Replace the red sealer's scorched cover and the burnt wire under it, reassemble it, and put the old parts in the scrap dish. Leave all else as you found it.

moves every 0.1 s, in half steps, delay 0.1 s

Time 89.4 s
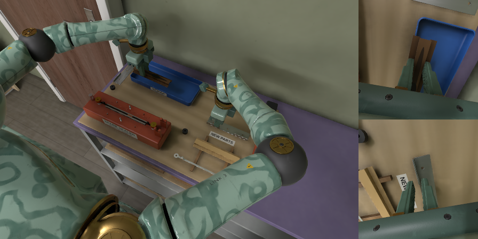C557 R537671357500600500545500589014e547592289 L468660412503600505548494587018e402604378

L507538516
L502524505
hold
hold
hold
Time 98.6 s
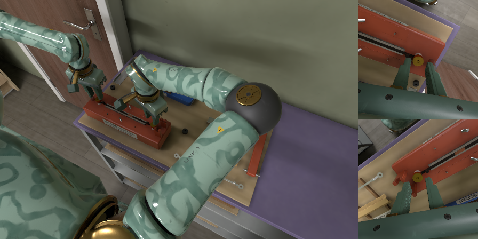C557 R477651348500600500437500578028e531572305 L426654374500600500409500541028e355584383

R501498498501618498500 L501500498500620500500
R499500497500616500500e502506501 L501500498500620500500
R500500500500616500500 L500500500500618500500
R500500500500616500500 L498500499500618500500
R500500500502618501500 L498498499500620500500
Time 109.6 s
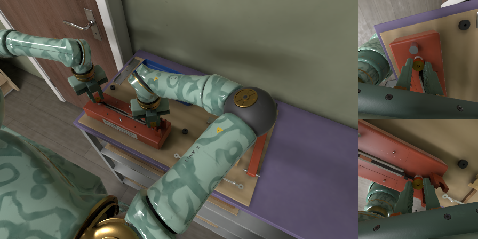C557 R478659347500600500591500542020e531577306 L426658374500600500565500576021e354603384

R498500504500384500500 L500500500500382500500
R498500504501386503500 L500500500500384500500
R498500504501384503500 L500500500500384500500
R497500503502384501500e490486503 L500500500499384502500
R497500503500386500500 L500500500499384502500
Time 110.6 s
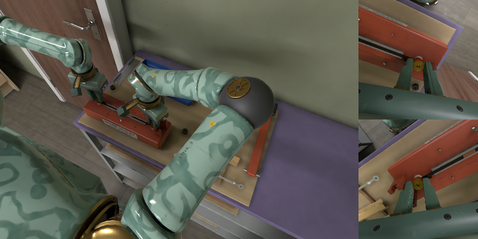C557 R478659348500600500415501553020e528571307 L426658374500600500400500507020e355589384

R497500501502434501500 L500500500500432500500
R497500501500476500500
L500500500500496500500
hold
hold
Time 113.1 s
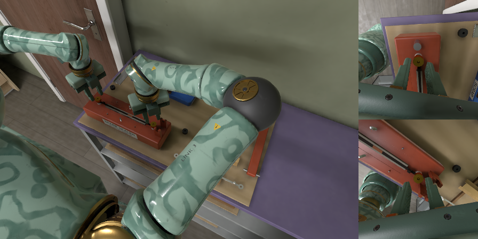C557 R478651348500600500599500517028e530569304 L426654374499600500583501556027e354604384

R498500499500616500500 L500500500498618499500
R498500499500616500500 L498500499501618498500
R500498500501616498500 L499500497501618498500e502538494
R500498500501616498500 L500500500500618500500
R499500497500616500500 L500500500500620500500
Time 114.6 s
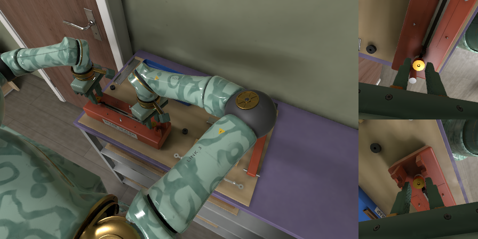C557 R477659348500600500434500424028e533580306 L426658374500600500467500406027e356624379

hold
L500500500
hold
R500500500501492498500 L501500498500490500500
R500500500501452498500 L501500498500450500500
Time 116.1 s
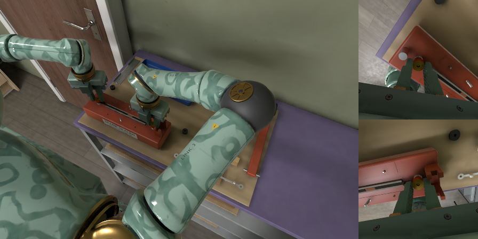C557 R477659347500600499598500479021e530573307 L426658374500600500598500520021e354608383

R500500504502384501500 L499498502500382500500
R498500504502384501500 L499498502500382500500
R498498504502386501500 L500498500499384502500
R498500504500384500500 L500498500499382502500
R498500504500384500500e493488501 L500498500500384500500
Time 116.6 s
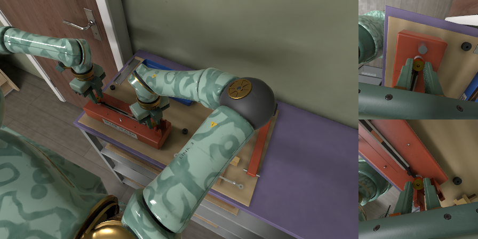C557 R478659347501600499565500576021e528571307 L426658374500600500526500597021e354599384

R498500504501386503500 L500498500500384500500
R498500504501386503500 L500498500499384502500
R497500503499384502500 L500498500499382502500
R497500503500384500500 L500498500502384501500e504480500
R497500503500384500500 L500498500502384501500
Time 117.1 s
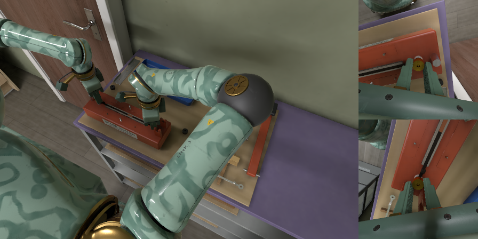C557 R478659347500600500464501593021e527569307 L426658374500600500426500567021e354592384

R497500503499384502500 L500498500500382500500
R497500503499384502500 L500498500500382500500
R497500501502394501500 L500498500500392500500
R497500501502434501500 L500498500500434500500
L500498500502476501500
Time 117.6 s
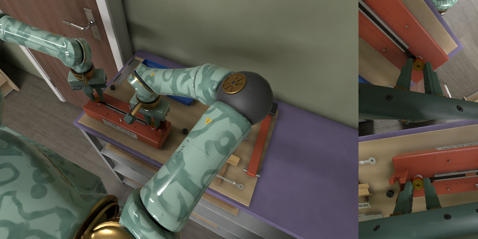C557 R478658348500600500404500527021e527569307 L425658374500600499402500479021e355586383

R497500501499496502500
L500498500500500500500
hold
R497500501502500501510 L500498500500500500510
R497500501502500501507 L500498500500500500507
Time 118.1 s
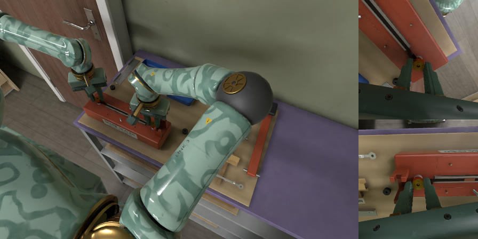C557 R478659348500600500403500525030e527569307 L426658374500600500403500477031e356586383

hold
R500498500
R501494498500504500500 L501498498500504500500
R501470498500520500500 L501484498500520500500
R498448499500542500500e496466483 L498470499500542500500
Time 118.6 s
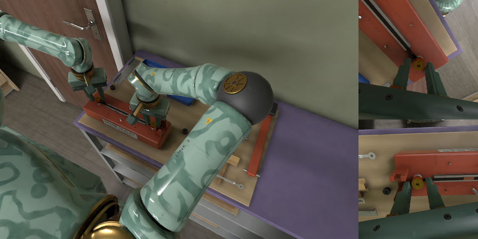C557 R478656348500600500405500531028e527567306 L426657375500600500401500483028e356585383

R498460499500574500500 L498476499501574498500
R498484499500602500500 L499492497500602500500
R500498500500614500500 L500500500500616500500
R500500500500616500500 L502500501498620499500
R501500498500616500500 L499500497500620500500
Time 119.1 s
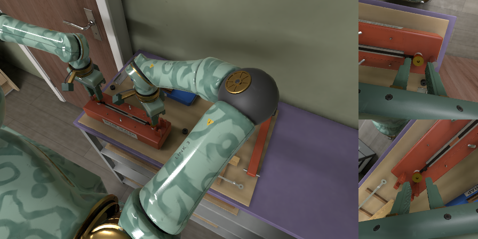C557 R477651348500600500465500594028e527565305 L426654375500600499427501568028e354590384

R501500498500618500500e498496499 L499500497500620500500
R501500498500618500500 L500500500500620500500
R500498500501616498500 L500500500500618500500
R498498499501616498500 L498500499500618500500e500536500
R498500499500616500500 L499500497500620500500
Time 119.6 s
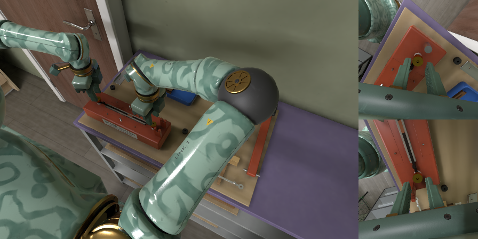C557 R477651348500600500567500574028e527564305 L426654374500600500529500596028e354598384

R498500499502618501500 L499500497500620500500
R501500498500618500500 L501500498500618500500
R501500498500616500500 L500500500500618500500
R500500500501616498500 L500500500498618499500
R498498499501616498500 L500500500498618499500e502538496
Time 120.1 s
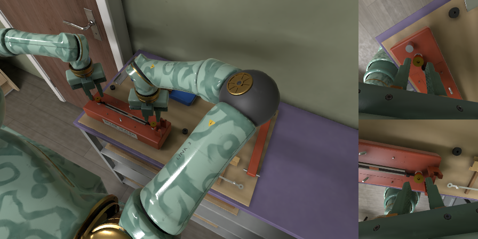C557 R478651348500600500596500473028e527565305 L426654374500600500599500515028e354607383

R499498497500616500500e498496499 L498500499500620500500
R501500498500616500500 L499500497501618498500
R500500500500616500500 L501498498500618500500
R498500499500618500500 L501500498500620500500
R501498498500618500500 L500500500498620499500e508540490
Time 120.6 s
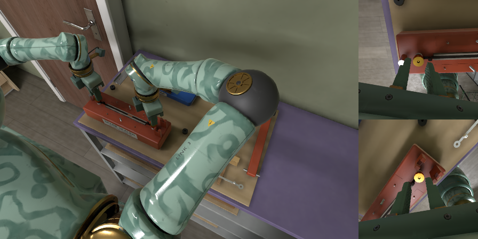C557 R477651348500600500520500402028e527566305 L426654374500600501556501417028e355616382

R501498498500616500500 L498500499498618499500
R498502499501610498500 L498502499500614500500e505524493
R498522499501586498500 L501512498500588500500
R500538500500558500500 L501522498500558500500
R501536498500530500500 L500520500500528500500
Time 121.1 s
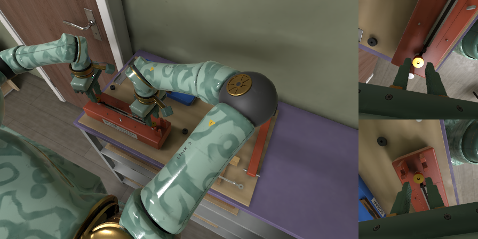C557 R477654348500600500442500419028e528567305 L426656374500600500475500403028e357623380

R501522498 L498512499500510500500
R499510497 L499504497
R500502500500500500472 L499500497500500500472
hold
L500500500
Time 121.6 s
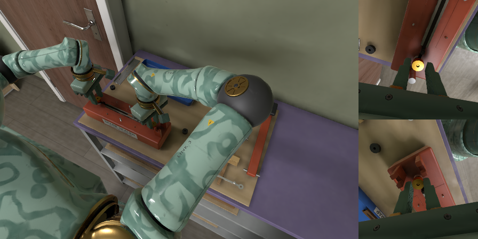C557 R477659348500600499435500424020e528571307 L425658374500600500467500406028e357626379

hold
hold
hold
R502498501502492501500 L501498498500492500500
R502498501502452501500 L501498498500452500500
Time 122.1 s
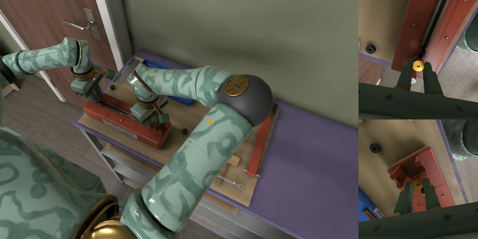C557 R477659348500600500436500423020e528571307 L425658374500600500469500405020e357626379

R502498501500412500500e493490501 L500498500500410500500
R502498501500392500500 L500498500502392501500
R501498503500386500500 L500498500502388501500
R501498503500386500500 L500498500502390501500
R503498503502386501500 L500498500500390500500e497472507
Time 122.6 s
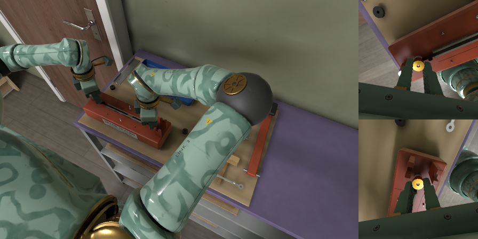C557 R477659347500600499525499403020e527569307 L426658374500600500560500420020e354617381

R503500503502388501500 L500498500500388500500
R502500505503386499500 L500498500501388503500
R502500505503386499500e494488500 L500498500501388503500
R500500504502386501500 L499498502500388500500
R500500504502386501500 L499498502500388500500
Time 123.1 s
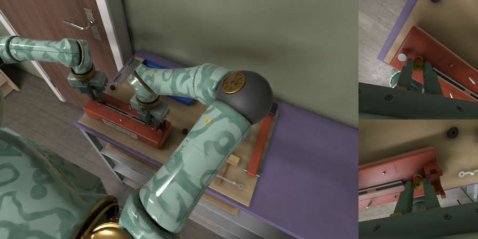C557 R477659347500600499596500473020e526568307 L426658374500600500599500512020e354610383

R500500506502386501500 L499498502502388501500
R500500506502386501500 L499498502502388501500
R500500506502384501500 L499498502499388502500e499478502
R498500506502386501500 L499498502500388500500
R498500506502386501500 L499498502502390501500
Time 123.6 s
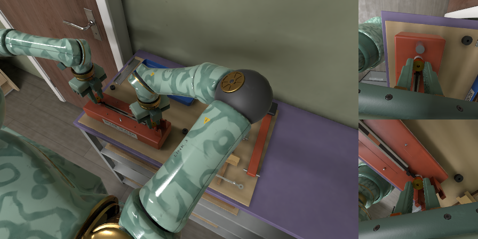C557 R478658347500600499571500570020e526567307 L426658374500600500539500592020e353603384

R498500506501386503500 L500498500500388500500
R496500505501386503500 L500498500500388500500
R496500505502386501500e495496502 L500498500500388500500
R497500503502384501500 L500498500500388500500
R497500503499386502500 L500498500500388500500
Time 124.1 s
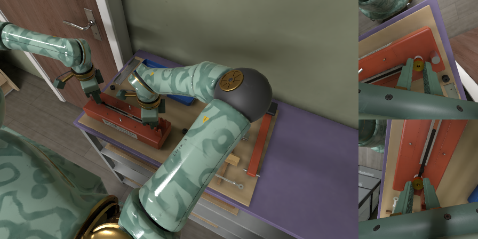C557 R478658347501600500474500597020e525566307 L426658374500600500439500579020e354595384

R497500503499388502500 L500498500500390500500
R497500503499386502500 L498498499500388500500
R497500501502386501500 L498498499500396500500
R497500501502386501500 L500494500500436500500
R497500501500394500500e498494499 L500490500500476500500
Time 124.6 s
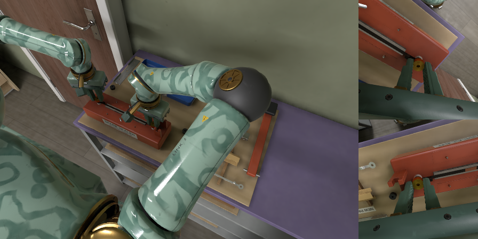C557 R478658348500600500403500525020e525566307 L426658374500600500400500502020e355588384

R498500499500434500500
hold
hold
hold
R500494500
R500490500
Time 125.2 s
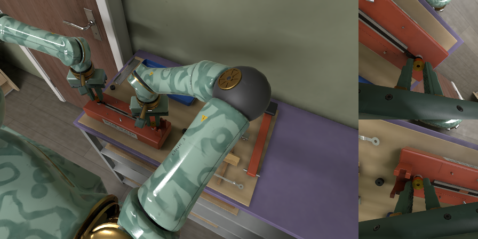C557 R477658348500600500400500496020e525566307 L426657374500600500400500500020e355588383

hold
hold
hold
R500474500 L500488500
R500450500500502500500 L501476498
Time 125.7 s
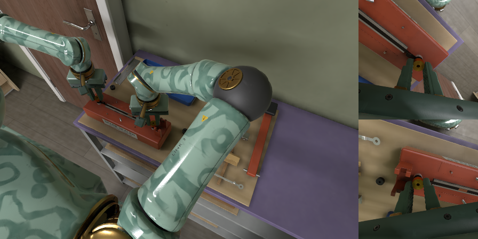C557 R478657348500600500400500496020e525564306 L426657374500600500400500500020e355587383

R508446497500518500500 L498466499500498500500
R516458492500540500500 L495464502500492500500
R527472487500568500500 L489460511500482500500
R537486483500592500500e517486468 L484462517500474500500
R541498480500606500500e522492468 L481464520500468500500
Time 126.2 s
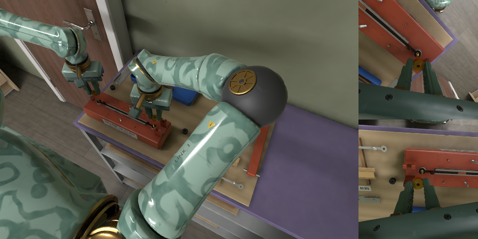C557 R482646346500600500406500534020e529559298 L424647376501600500400501490020e351581382

R541506478500608500500e523500470 L479468520499468502500
R541512480500602500500e521504474 L485480516499476502500
R539518483500594500500 L492494510500486500500
R534530486500586500500e530530484
R528544485500574500500e532544491 L498500499
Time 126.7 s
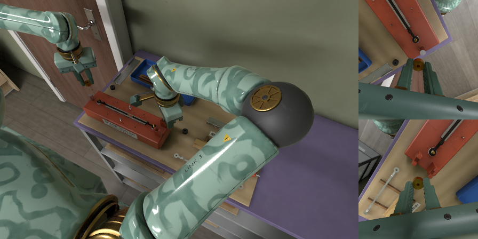C557 R493649342500600500473500596020e536562292 L420642380500600500405500469020e348578380

R522560487500560500500e530558499
R519570490501546498500e526560504
R513580494501530498500e516558515
R506586496500518500500e513568516 Le500500500
R503572497e509564515
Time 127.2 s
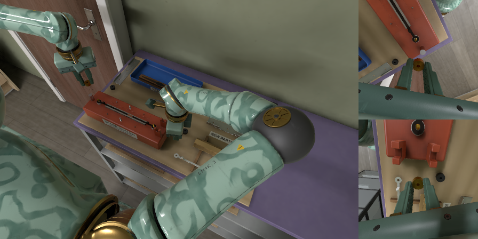C557 R498668339500600500518500598020e542578294 L420642380500600500405500469020e348578380

R501552498
R500526500
R500506500
hold
hold
